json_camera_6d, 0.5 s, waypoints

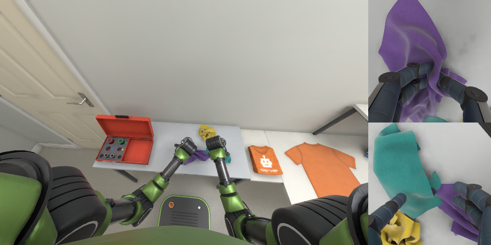R 215 206 851, 0 59 81, -77 52 -38, 70, tips 0 -44 146, 12 43 147, -12 43 147. L 23 211 887, 0 59 81, 1 -81 59, 0, tips 0 8 143, 12 -4 145, -12 -2 144. Base. Camera 881, 0 -59 -81
{"right": {"position": [0.215, 0.206, 0.851], "rotation": [0.644, 0.615, -0.456, -0.765, 0.520, -0.380], "gripper": 0.070, "thumb": [0.000, -0.044, 0.146], "index": [0.012, 0.043, 0.147], "middle": [-0.012, 0.043, 0.147]}, "left": {"position": [0.023, 0.211, 0.887], "rotation": [-1.000, -0.002, 0.005, 0.005, -0.806, 0.592], "gripper": 0.000, "thumb": [0.000, 0.008, 0.143], "index": [0.012, -0.004, 0.145], "middle": [-0.012, -0.002, 0.144]}, "base": [0.000, 0.000, 0.000]}

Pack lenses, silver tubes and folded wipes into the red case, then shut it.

{"right": {"position": [0.219, 0.214, 0.867], "rotation": [0.643, 0.616, -0.455, -0.765, 0.520, -0.379], "gripper": 0.052, "thumb": [0.000, -0.035, 0.146], "index": [0.012, 0.034, 0.147], "middle": [-0.012, 0.033, 0.147]}, "left": {"position": [0.023, 0.211, 0.887], "rotation": [-1.000, -0.002, 0.006, 0.005, -0.806, 0.592], "gripper": 0.000, "thumb": [0.000, -0.015, 0.128], "index": [0.012, 0.016, 0.134], "middle": [-0.012, 0.015, 0.135]}, "base": [0.000, 0.000, 0.000]}
